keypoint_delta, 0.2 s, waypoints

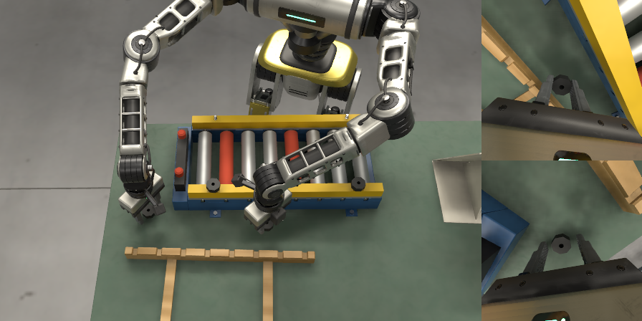R -254 1184 608, 0 100 0, -60 0 -80, 56. L 54 1143 549, 0 100 0, 74 0 67, 32. Base. Camera 1204, -1 84 54, 100 1 0

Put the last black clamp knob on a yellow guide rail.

R500504500500500500500500500 L500500500476500479524500522
